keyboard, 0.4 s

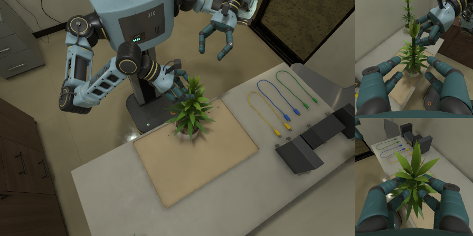R 41 537 344, 76 65 -7, -6 -3 -100, 30, tips 18 -23 130, 19 23 131, -19 17 131, -19 -17 131. L 122 483 470, -36 58 -73, -90 0 45, 50, tips 19 33 131, 19 -33 131, -19 -33 131, -19 32 131. Base. Camera 908, 1 91 42, 100 -1 0

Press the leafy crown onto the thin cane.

R> a29 r29 w4 z21 middle 0 2 0 ring 0 -2 0
